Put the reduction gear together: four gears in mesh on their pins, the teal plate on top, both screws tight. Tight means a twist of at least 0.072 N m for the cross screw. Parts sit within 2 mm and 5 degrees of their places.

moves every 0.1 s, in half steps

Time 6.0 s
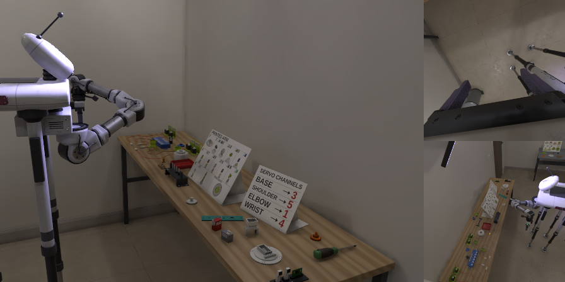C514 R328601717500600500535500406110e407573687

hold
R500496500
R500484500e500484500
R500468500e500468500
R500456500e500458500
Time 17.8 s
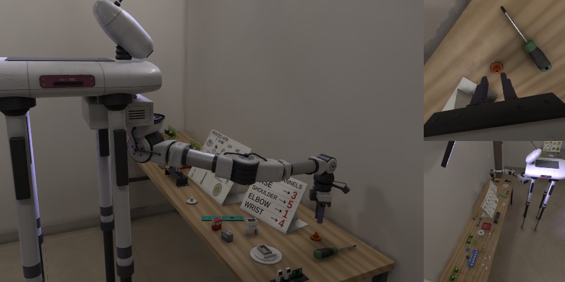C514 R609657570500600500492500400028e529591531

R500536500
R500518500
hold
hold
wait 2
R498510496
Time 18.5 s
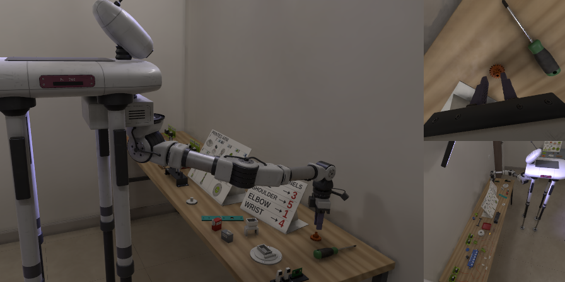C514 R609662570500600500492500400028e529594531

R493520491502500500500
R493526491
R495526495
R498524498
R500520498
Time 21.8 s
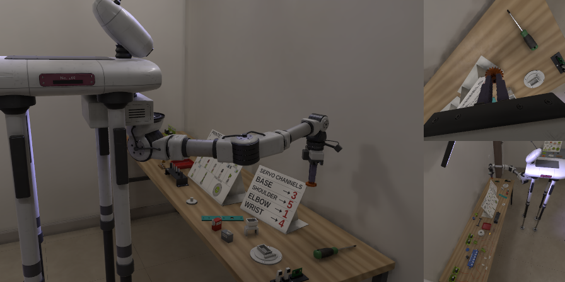C514 R601618583500600500493500400010e529573530

R477500545
R485500528
R494500515
hold
hold
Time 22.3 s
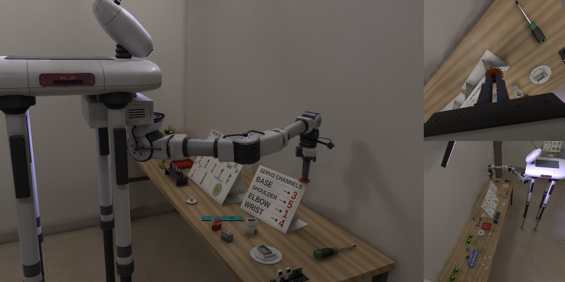C514 R597618591500600500493500400010e530573532

hold
hold
R500484498
R498470496
R488464487
R477468475498498500500
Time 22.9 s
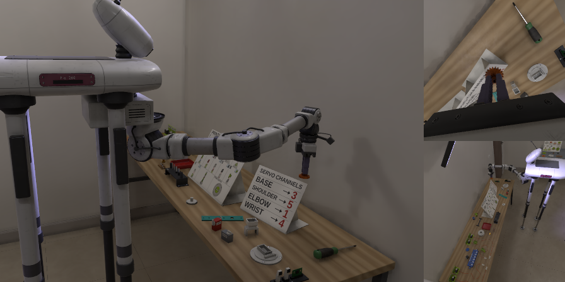C514 R596612589500600500493500400010e529571531

R461490456500496500500
R444514438500496500500
R437528429500494502500
R435530427500494502500
R433532427500494502500
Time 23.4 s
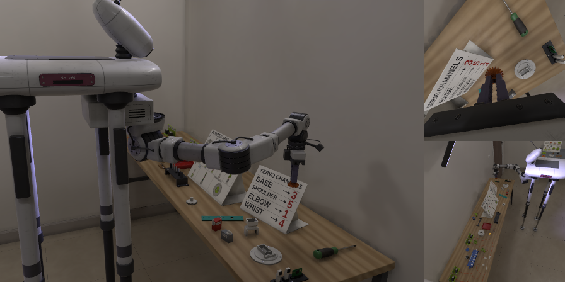C514 R580617571501600500498500400010e519573510

R433534427500494502500
R433534425500492500500
R433534425500492500500
R433534427500494502500e430530434
R433534427500494502500
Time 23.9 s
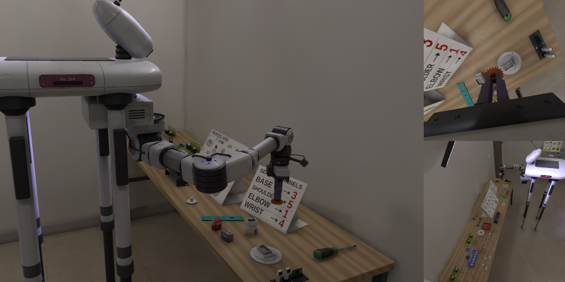C514 R561626551501600500504500400010e501580489

R435534427498494502500
R435532429498494502500
R442530436500494502500
R451524445500496500500
R465518460500496500500
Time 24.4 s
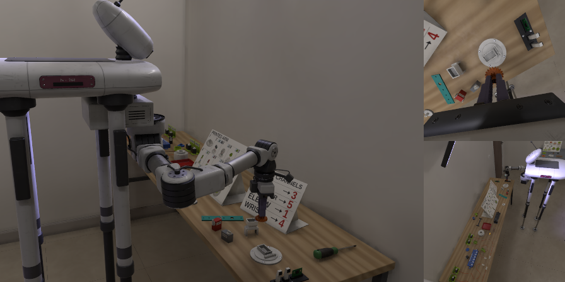C514 R546634534501600500509500400010e480586476

R477512475
hold
R498502496
hold
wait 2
B500501500
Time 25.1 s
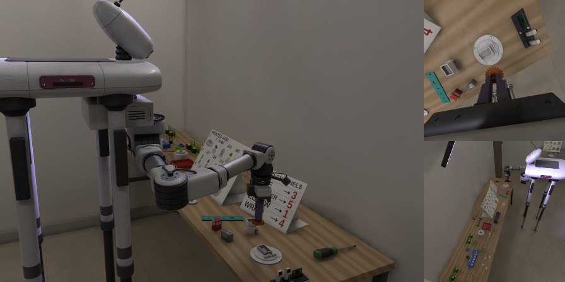C514 R544635532500600500510500400010e475587474

B500503500
B500506500
B500508500
B500510500
B500512500
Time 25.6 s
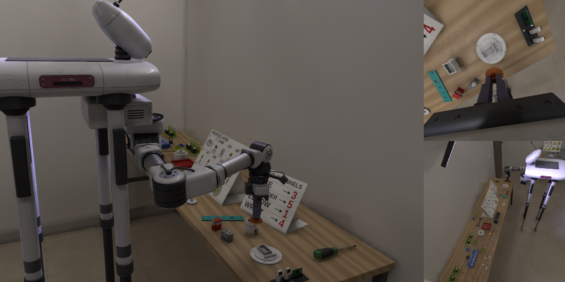C514 R542635535500600500510500400010e474587477

B500514500
B500516500
B500518500
B500520500
B500522500
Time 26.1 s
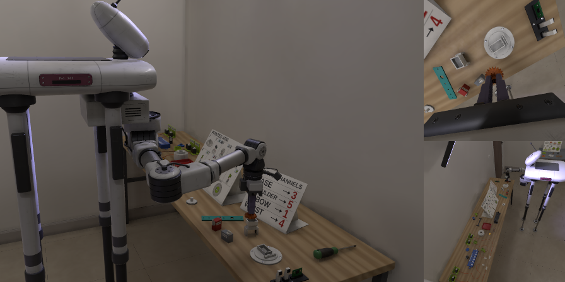C514 R539635543500600500510500400010e470587485

B500524500
B500526501
B500528501
B500530500
B500532500
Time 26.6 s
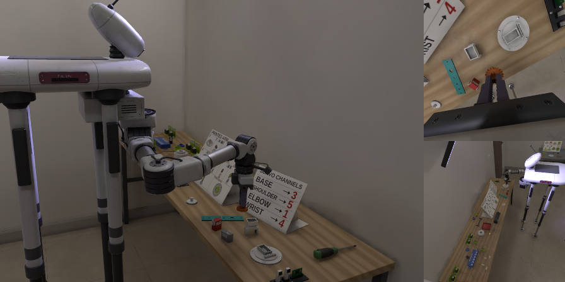C514 R531635558500600500510500401010e464587499

B500533500
B500534500
B500535500
B500537500
B500539500
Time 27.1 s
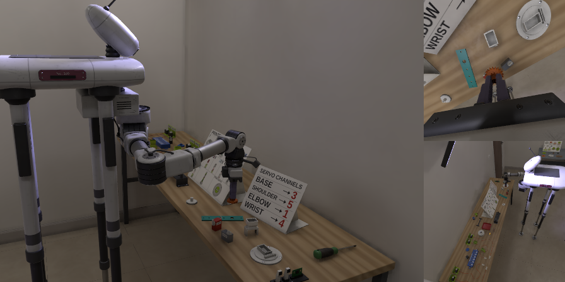C514 R524635574500600500510500401010e455587516

B500540501
B500541501
B500541500
B500542500
B500543500
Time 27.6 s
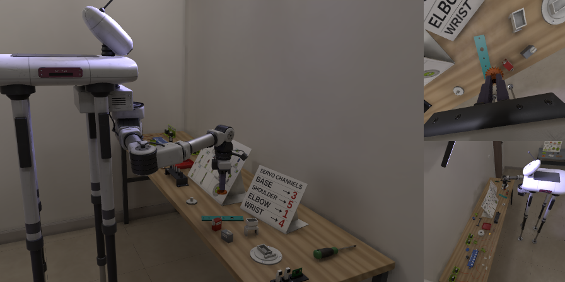C514 R513635596500600500510500401010e446587536

B501544500
B501545500
B500546501
B500546501
B500545500
